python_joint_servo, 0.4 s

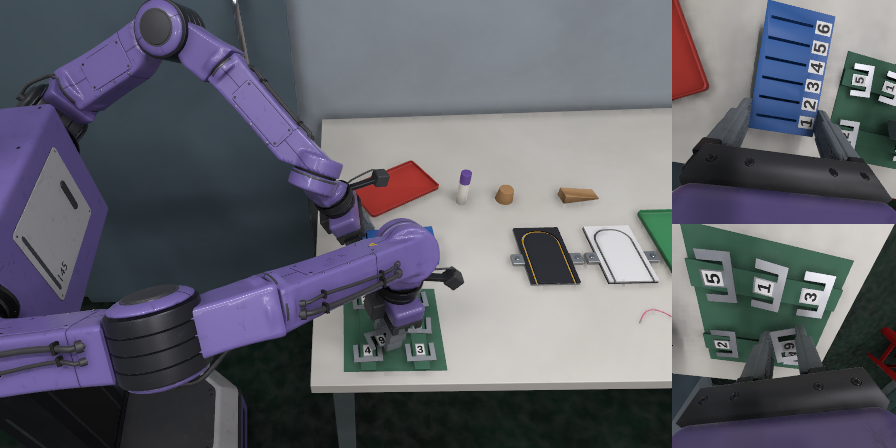R joints 107 14 50 56 100 91 -10, 624 -155 29, -9 -1 -100, 23 -97 -1, 31. L joints 123 3 39 82 99 47 50, 624 33 42, 42 -3 -91, -8 -100 0, 82. Torso joints 646. Camera 511 -571 746, 6 69 -72, 99 -13 -4
right.servo_j([1.862, 0.248, 0.874, 0.982, 1.738, 1.592, -0.182])
right.gripper.move(0.031)
left.servo_j([2.142, 0.054, 0.682, 1.439, 1.730, 0.820, 0.865])
left.gripper.move(0.082)
torso.move(0.646)

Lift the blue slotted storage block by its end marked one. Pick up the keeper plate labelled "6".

right.servo_j([1.943, 0.309, 0.922, 1.226, 1.722, 1.551, -0.454])
right.gripper.move(0.000)
left.servo_j([2.224, 0.211, 0.740, 1.541, 1.785, 0.818, 0.526])
left.gripper.move(0.072)
